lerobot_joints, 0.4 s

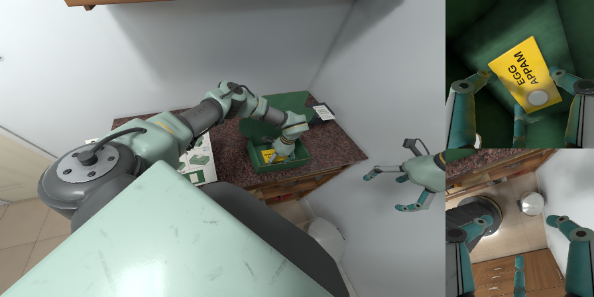R joints 106 43 -119 93 -104 85 -72, 534 -276 1028, 0 0 -100, 6 -100 0, 101, tips 0 -59 147, 51 29 147, -51 29 146. L joints 77 12 -108 67 -117 78 84, 555 62 838, 0 0 -100, 67 74 0, 85, tips 0 60 146, 39 -24 146, -38 -24 146. Torso joints 461. Base. Head 37 55. Camera 85 42 1485, 45 35 -82, 61 -79 0
{"right_j1.pos": 105.7, "right_j2.pos": 42.5, "right_j3.pos": -119.0, "right_j4.pos": 93.2, "right_j5.pos": -103.9, "right_j6.pos": 84.6, "right_j7.pos": -72.0, "right_grip.pos": 71, "right_thumb_x.pos": 0.0, "right_thumb_y.pos": -59.0, "right_thumb_z.pos": 146.6, "right_index_x.pos": 50.5, "right_index_y.pos": 29.1, "right_index_z.pos": 146.8, "right_middle_x.pos": -50.7, "right_middle_y.pos": 28.9, "right_middle_z.pos": 146.3, "left_j1.pos": 76.6, "left_j2.pos": 11.6, "left_j3.pos": -108.1, "left_j4.pos": 66.9, "left_j5.pos": -116.8, "left_j6.pos": 77.7, "left_j7.pos": 84.1, "left_grip.pos": 60, "left_thumb_x.pos": 0.0, "left_thumb_y.pos": 60.3, "left_thumb_z.pos": 146.1, "left_index_x.pos": 39.4, "left_index_y.pos": -24.3, "left_index_z.pos": 146.4, "left_middle_x.pos": -37.7, "left_middle_y.pos": -23.6, "left_middle_z.pos": 145.8, "t1.pos": 460.8, "forward.pos": 0.0, "left.pos": 0.0, "turn_left.pos": 0.0, "pan.pos": 37.4, "tilt.pos": 55.3}

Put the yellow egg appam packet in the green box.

{"right_j1.pos": 105.7, "right_j2.pos": 42.5, "right_j3.pos": -119.0, "right_j4.pos": 93.1, "right_j5.pos": -103.9, "right_j6.pos": 84.6, "right_j7.pos": -72.0, "right_grip.pos": 72, "right_thumb_x.pos": 0.0, "right_thumb_y.pos": -59.0, "right_thumb_z.pos": 146.6, "right_index_x.pos": 50.3, "right_index_y.pos": 28.8, "right_index_z.pos": 146.7, "right_middle_x.pos": -51.0, "right_middle_y.pos": 29.2, "right_middle_z.pos": 146.3, "left_j1.pos": 76.6, "left_j2.pos": 11.6, "left_j3.pos": -108.1, "left_j4.pos": 66.7, "left_j5.pos": -116.8, "left_j6.pos": 77.7, "left_j7.pos": 84.0, "left_grip.pos": 61, "left_thumb_x.pos": 0.0, "left_thumb_y.pos": 61.7, "left_thumb_z.pos": 146.2, "left_index_x.pos": 40.3, "left_index_y.pos": -25.3, "left_index_z.pos": 146.4, "left_middle_x.pos": -38.6, "left_middle_y.pos": -24.7, "left_middle_z.pos": 145.9, "t1.pos": 460.8, "forward.pos": 0.0, "left.pos": 0.0, "turn_left.pos": 0.0, "pan.pos": 37.3, "tilt.pos": 55.3}
